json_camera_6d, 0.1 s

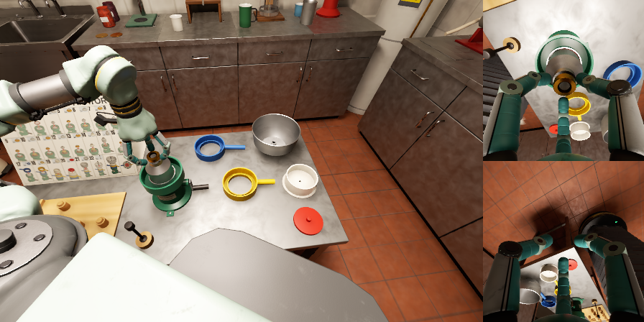R 559 67 389, 0 64 77, -77 49 -41, 37, tips 0 -27 147, 23 13 146, -23 13 146. L -253 -18 575, 1 64 77, -39 -71 59, 42, tips 0 29 147, 25 -14 147, -25 -14 146. Base. Head 24 50. Camera 1412, 0 -64 -77
{"right": {"position": [0.559, 0.067, 0.389], "rotation": [0.637, 0.594, -0.491, -0.771, 0.491, -0.406], "gripper": 0.037, "thumb": [0.000, -0.027, 0.147], "index": [0.023, 0.013, 0.146], "middle": [-0.023, 0.013, 0.146]}, "left": {"position": [-0.253, -0.018, 0.575], "rotation": [-0.921, 0.303, -0.246, -0.390, -0.706, 0.591], "gripper": 0.042, "thumb": [0.000, 0.029, 0.147], "index": [0.025, -0.014, 0.147], "middle": [-0.025, -0.014, 0.146]}, "base": [0.000, 0.000, 0.000], "head": [0.413, 0.874]}

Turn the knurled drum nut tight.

{"right": {"position": [0.559, 0.066, 0.389], "rotation": [0.637, 0.594, -0.491, -0.770, 0.492, -0.406], "gripper": 0.038, "thumb": [0.000, -0.027, 0.147], "index": [0.023, 0.014, 0.146], "middle": [-0.023, 0.013, 0.146]}, "left": {"position": [-0.253, -0.018, 0.575], "rotation": [-0.581, 0.628, -0.517, -0.814, -0.445, 0.374], "gripper": 0.042, "thumb": [0.000, 0.029, 0.147], "index": [0.025, -0.014, 0.147], "middle": [-0.025, -0.014, 0.146]}, "base": [0.000, 0.000, 0.000], "head": [0.413, 0.874]}
